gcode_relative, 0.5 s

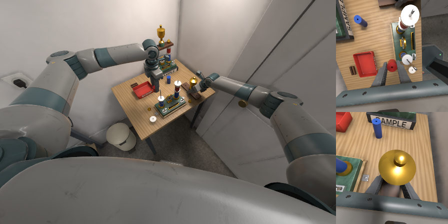R 771 -69 19, 37 38 -85, 71 -70 0, 57. L 616 182 166, -1 0 -100, -70 -71 0, 33. Base. Camera 124 12 729, 50 9 -86, 17 -99 0

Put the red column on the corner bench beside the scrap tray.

T1 G91 G1 X0.0 Y0.0 Z0.0 A0.0 B0.0 C0.0 S47.0
T2 G91 G1 X22.6 Y22.7 Z-96.9 A0.0 B0.0 C0.0 S22.7
